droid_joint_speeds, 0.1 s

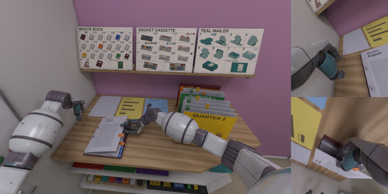R joints 40 42 -40 87 79 -52 139, 759 -178 67, 53 84 -13, -9 -9 -99, 0, tips 21 48 153, 34 66 154, 9 67 154. L joints 60 14 -37 72 25 -69 19, 896 64 157, 6 -2 -100, -98 20 -6, 52, tips 21 -22 153, 30 -94 154, 6 -94 154. Torso joints 556. Base. Head -26 34. Camera 125 -39 735, 75 -36 -56, -44 -90 0

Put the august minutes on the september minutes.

[0.43, 0.08, -0.41, 0.10, -0.45, -0.51, 0.65, 1.00, 0.000, 0.000, 0.000, 0.000, 0.000, 0.000, 0.004, 0.012, 0.002, 0.03, 0.01, 0.01, 0.04, 0.00, -0.03, 0.01, 0.56, 0.000, 0.000, 0.000, 0.000, 0.000, 0.000, 0.000, 0.000, 0.000, -0.010, 0.000, 0.000, 0.00, 0.00, 0.00]
